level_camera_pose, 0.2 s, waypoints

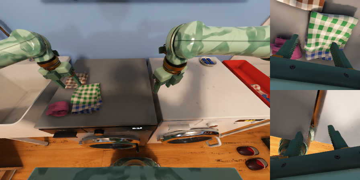R 122 312 261, -3 99 10, 88 -2 48, 59. L -333 352 312, 7 100 0, 99 -7 12, 75. Base. Head 0 52. Camera 1297, 0 78 62, 100 0 0
R531578315497599510588498548059 L417588328507600500599493512075 B500500500 E500500

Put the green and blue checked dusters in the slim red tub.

R531578315497600510588498548059 L419595324507600500599493512075 E501500
